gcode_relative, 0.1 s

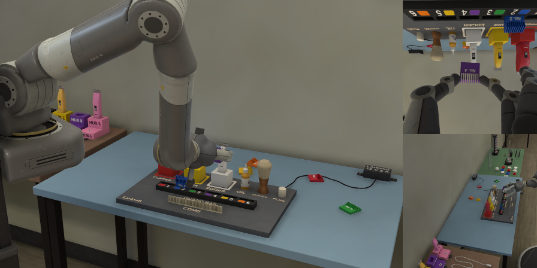R 577 -66 183, 84 43 -33, -43 90 8, 42, tips 0 -34 175, 30 111 167, 0 31 178, -30 111 167. Base. Camera -347 -1112 732, 61 72 -33, 77 -64 0

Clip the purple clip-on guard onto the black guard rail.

G91 G1 X0.1 Y0.0 Z-14.8 A0.0 B0.0 C0.0 S27.2
